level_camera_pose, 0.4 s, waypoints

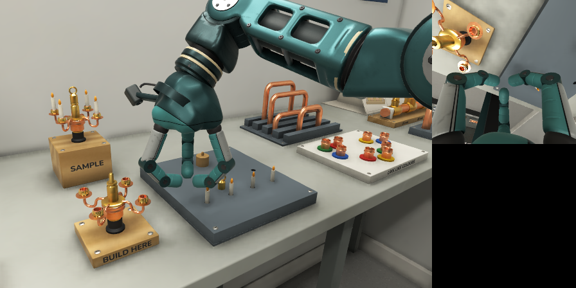R -33 229 431, 0 100 0, 83 0 56, 18, tips 0 -17 136, 15 9 136, -15 9 136. Camera 286, 1 36 93, 100 -4 0
R492557358500600500583500556018t500500500i500500500m500500500

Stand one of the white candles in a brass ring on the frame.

R499560364500600500583500556018i499500500m501500500
